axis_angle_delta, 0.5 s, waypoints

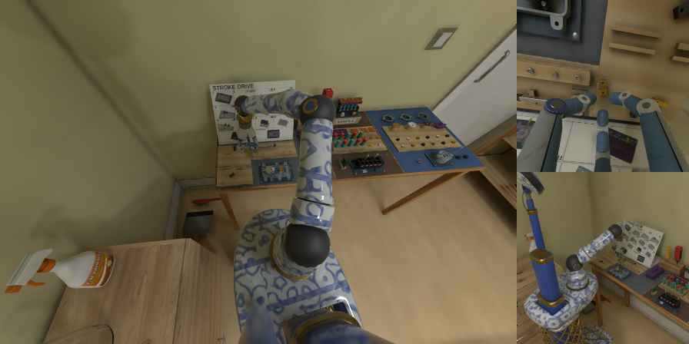R 596 42 42, -1 0 -100, 50 87 -1, 23, tips 0 -19 146, 17 10 147, -17 9 147. Base. Head -14 57. Camera 7 134 728, 52 -13 -84, -25 -97 0

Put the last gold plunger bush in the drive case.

position: 0.1 0.0 -2.6; rotation: 0.00 -0.97 -0.24 1.1; gripper: 2.2; thumb: 0.0 0.0 0.0; index: -0.1 -0.1 0.0; middle: 0.1 0.0 0.0
base: 0.0 0.0 0.0
head: -0.1 0.0
